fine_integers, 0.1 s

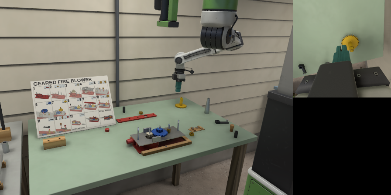R 798 -161 138, 0 0 -100, 99 -16 0, 3. Base. Camera -444 726 609, 84 -43 -33, -45 -89 4
79797,-16117,13765,-23877,-20406,5,269,0,0,0

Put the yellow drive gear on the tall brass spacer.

80952,-18962,12527,-23696,-20612,7,3269,3,-1,0
